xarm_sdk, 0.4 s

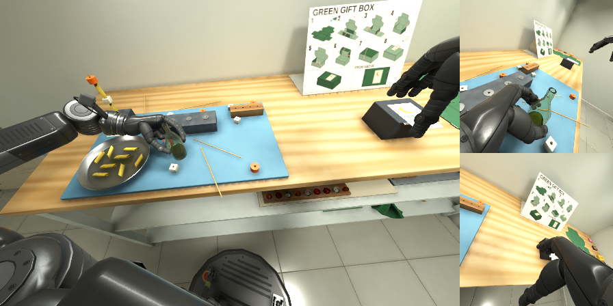R 469 -178 214, 0 0 -100, 100 0 0, 96, tips 15 -12 123, 21 106 124, 4 106 125, -13 107 122, -28 104 102. L 373 301 65, -22 -79 -57, -96 27 -1, 42, tips 16 -17 124, 23 -73 126, 7 -74 125, -10 -43 56, -22 -42 51. Base. Head 20 43. Camera 151 29 395, 56 25 -79, 34 -94 -6
right.set_servo_cartesian([469.3, -178.0, 213.9, -179.9, 0.0, 90.0])
right.set_gripper_position(850)
right.move_thumb(14.9, -12.0, 123.1)
right.move_index(21.1, 105.6, 124.2)
right.move_middle(3.9, 106.3, 125.3)
right.move_ring(-12.5, 106.7, 121.6)
right.move_little(-28.1, 104.3, 102.2)
left.set_servo_cartesian([372.9, 301.0, 64.7, -179.5, -55.3, -105.9])
left.set_gripper_position(371)
left.move_thumb(15.7, -16.7, 124.5)
left.move_index(23.3, -72.8, 125.5)
left.move_middle(6.6, -74.5, 125.4)
left.move_ring(-9.8, -43.1, 55.8)
left.move_little(-21.8, -41.6, 51.1)
base.move(0.0, 0.0, 0.0)
head.move(20.0, 43.0)

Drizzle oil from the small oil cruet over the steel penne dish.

right.set_servo_cartesian([469.3, -177.9, 214.1, -179.9, 0.0, 90.0])
left.set_servo_cartesian([373.2, 302.8, 64.5, -179.6, -55.2, -105.8])
left.set_gripper_position(425)
left.move_thumb(15.0, -13.4, 124.5)
left.move_index(23.5, -75.5, 125.6)
left.move_middle(6.6, -77.1, 125.4)
left.move_ring(-9.9, -43.3, 55.5)
left.move_little(-21.5, -41.7, 51.3)
base.move(-0.2, -0.1, 0.0)
